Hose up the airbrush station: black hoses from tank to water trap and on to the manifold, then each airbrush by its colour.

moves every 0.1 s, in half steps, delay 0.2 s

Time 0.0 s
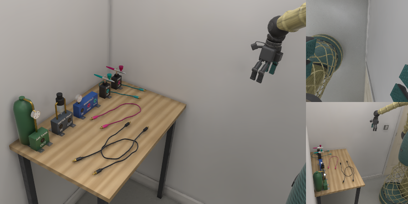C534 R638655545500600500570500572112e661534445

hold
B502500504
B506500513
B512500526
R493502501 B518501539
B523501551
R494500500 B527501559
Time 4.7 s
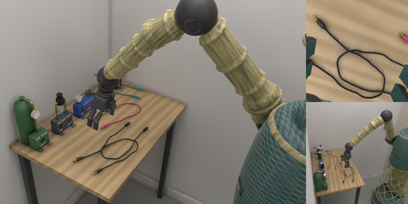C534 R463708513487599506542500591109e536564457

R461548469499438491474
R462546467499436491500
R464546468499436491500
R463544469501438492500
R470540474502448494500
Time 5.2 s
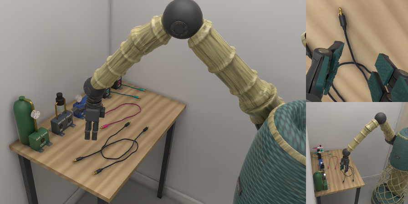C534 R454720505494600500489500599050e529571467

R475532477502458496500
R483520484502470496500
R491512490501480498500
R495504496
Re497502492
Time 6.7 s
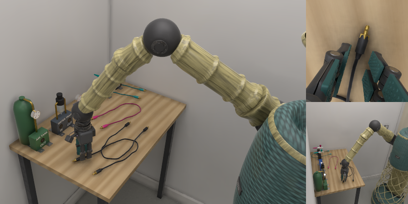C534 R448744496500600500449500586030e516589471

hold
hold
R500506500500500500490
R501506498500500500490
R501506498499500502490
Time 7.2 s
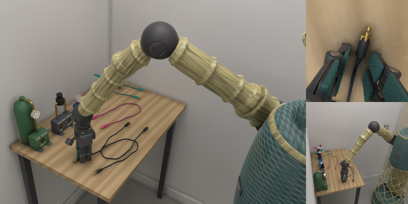C534 R447746496500600500449500586030e514592472

R500506500499500502480
hold
hold
hold
R500506500
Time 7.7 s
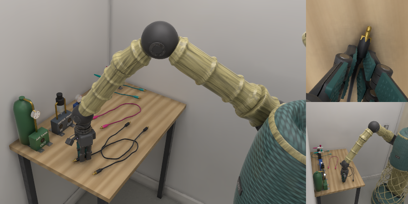C534 R448747496500600500449500586012e514592472

R500494500
R500472500
R493442501500510500500
R482418501500526500500
R467428501499542502500e513478458
R455460503499556502500
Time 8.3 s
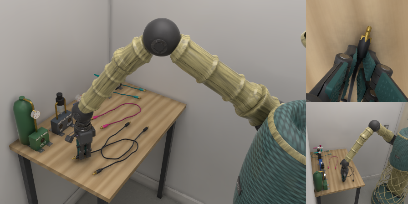C534 R447741497500600500451500587012e516588471

R450484505499562502500
R449492507499564502500
R452490506501564503500
R453490504501564503500
R450500505500560504500
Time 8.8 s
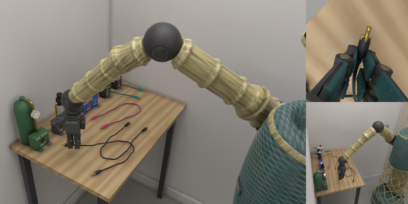C534 R435730498498600500500500600012e516589461

R450520510501550503500
R454536516501534503500e472560490
R460542518
R467534517
R476518516
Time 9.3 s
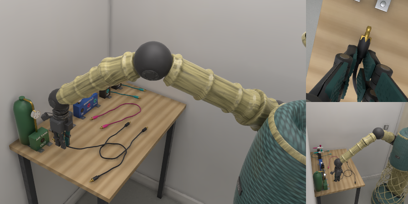C534 R423733500497600502547500588012e509603454

R485506511
hold
hold
hold
R488500497500502500500
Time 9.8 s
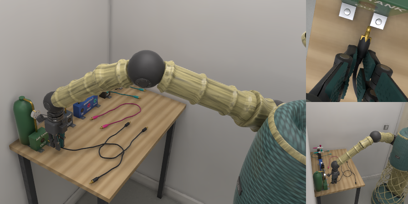C534 R416738503496600502548500588012e506610458

R478498495499502497500
R476500501
R480500507
R486502507
R488504504
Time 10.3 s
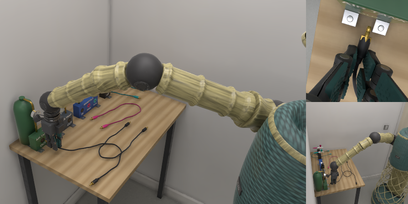C534 R413738503498600502549500587012e504613458

R488504502
R490500504501500503500
R491498505
R491498505
hold
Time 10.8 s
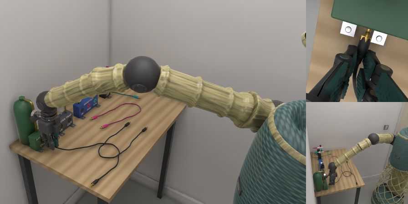C534 R410739504497600502549500587012e503616460

hold
R497498503
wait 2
R491498507498500504500
R485498511493500506500
R484500513486500512500
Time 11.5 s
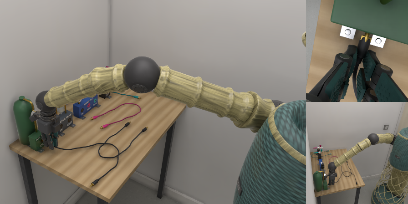C534 R409739505497600501548500587012e503617461

R483500515480500518500
R483500515477502519500
R486498514475502518500e511484572
R486498512480502518500e513486564
R486500512484504517500
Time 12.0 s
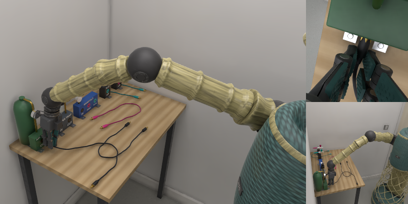C534 R408739506488598486547518586012e504614474

R486498512489504511500
R486496512493502501500
R486496512
R487498510501502503500
R487498510
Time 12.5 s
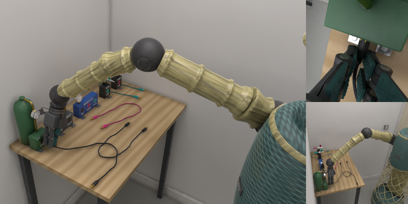C534 R408739506482594471545534582012e506612486

hold
hold
R492500508
R498500504
R501500503
R504500500
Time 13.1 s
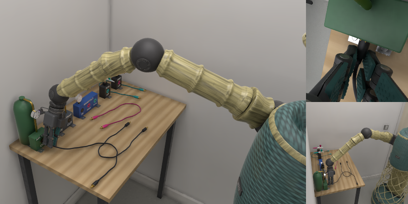C534 R408739506482594471545534582012e506612487

hold
hold
R504500502500500500538
hold
hold
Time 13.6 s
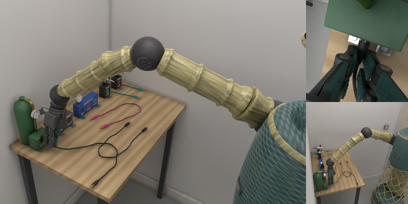C534 R408739506481594471545534582012e507611486

R501498498
hold
hold
hold
R520490493
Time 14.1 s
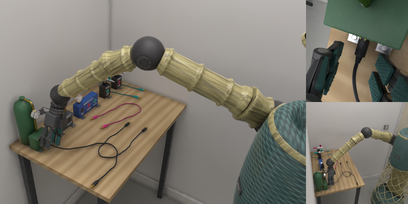C534 R408739506481594471545534582050e507611487

R540478486
R560460480
R574450474503494499500e536418480
R575448464506474496500e536424471
R573454455509454495500e530438465
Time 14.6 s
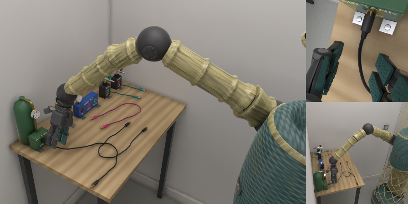C534 R418733503480594472545534582050e511601486

R566460450511444494500e528446460
R564462451514440493500e525454454
R561468452515438495500e524458454
R559478451514438497500e524462454
R557490450513438499500
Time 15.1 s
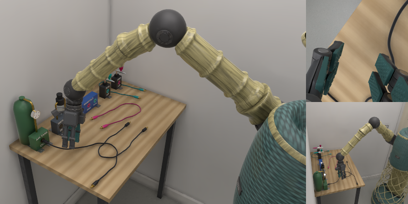C534 R437722492496597476505524597050e520584477

R559500453515438500500
R559510451514438502500
R559518451514440504500
R557526452513442505500
R553530457510444506500
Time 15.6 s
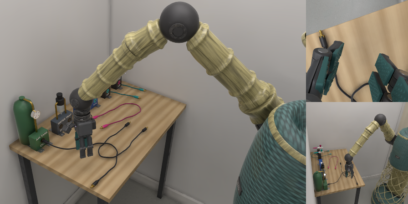C534 R453721479504599490451511586050e526574466

R546528463508452506500e509490478
R536522470507462505500e508492480
R524514478505474504500e505494489
R516508487501484503500e503496497
R507504494499492502500e503498499
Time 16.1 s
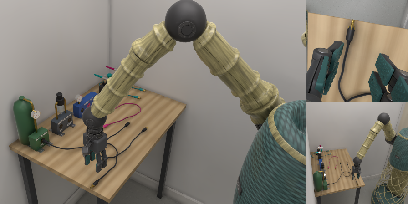C534 R465728469501600500418501557050e530570459

hold
hold
hold
R506526496500502500480
R512554492
R510570491501504498500
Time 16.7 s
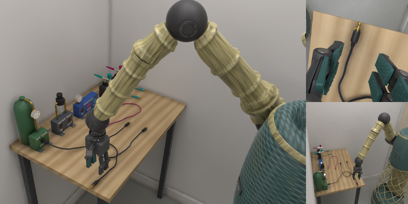C534 R467729468500600500415500553050e531570458

R507570494
R506554496
R503534499
R500516500
hold
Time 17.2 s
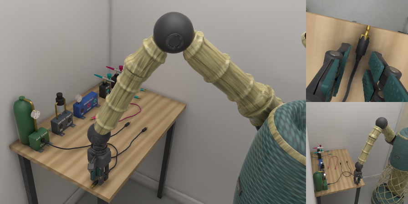C534 R469745466501600500416500554030e522580458

hold
R500506500499500502490
R500506500499500502490
R500506500499500502490
R497506501500500500480
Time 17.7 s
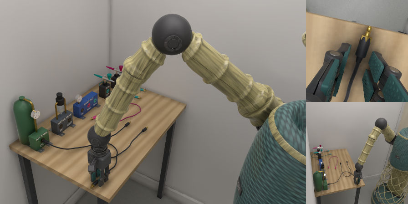C534 R469746466500600500416500554030e521581459

hold
hold
hold
hold
R500492500
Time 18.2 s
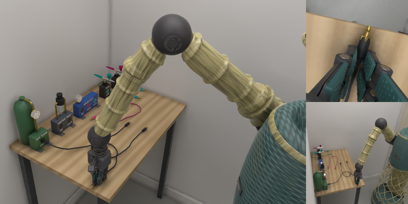C534 R469747466501600500416500555012e521581459

R500470500
R495438511499508502500
R487410527501520503500
R475404550502536501500e540452486
R463422569502552501500e525474482
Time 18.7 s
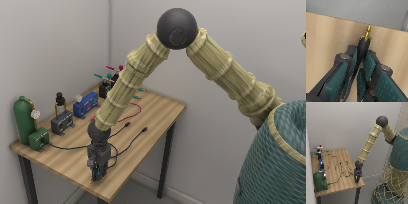C534 R468738468499600500419499558012e525576459

R453442582504564502500
R451454588504566502500
R454466589506566502500
R456480590506566502500
R454498589506568502500
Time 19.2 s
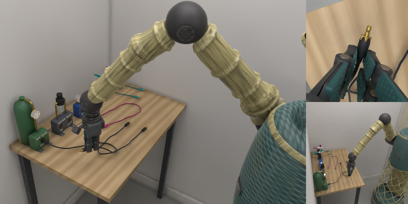C534 R457720488499600503459497591012e530570456

R452516589506566500500e449564492
R454530589506566500500e445576497
R456538590506566500500e442584509
R457546584504558500500e446586521
R455556572504544500500
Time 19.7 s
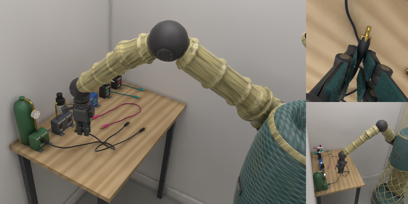C534 R444722512502600507521492598012e519584455

R456560553504528502500
R458554534
R466536520
R474518515
R483506510
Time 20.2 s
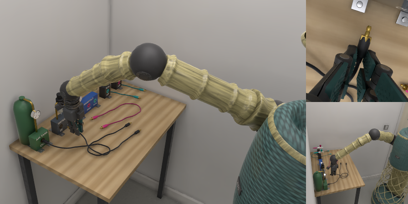C534 R432736527505599509548490587012e507606462

R492502503500500500500
hold
hold
hold
hold
R494500500
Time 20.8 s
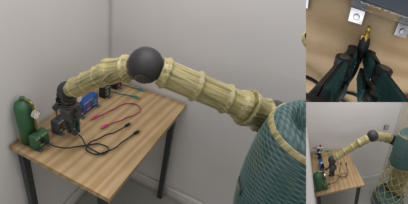C534 R429737529504599509548490587012e505610465

R485498500499500497500
R483498504
R486500507
R489504506
R490506504
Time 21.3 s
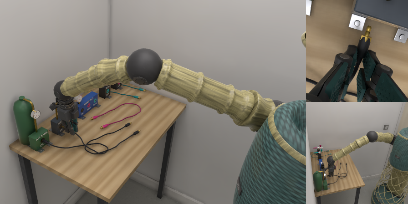C534 R426737529506599509548490587012e504613466

R490504502
R491500505
R491498505501500503500
R491498505
hold
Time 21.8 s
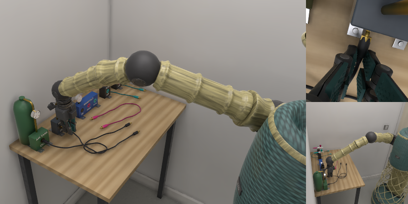C534 R424738531506599508548490587012e503615468

R494498504
hold
hold
R491500505504500500500
R486500507510500498500
R484500508518498494500
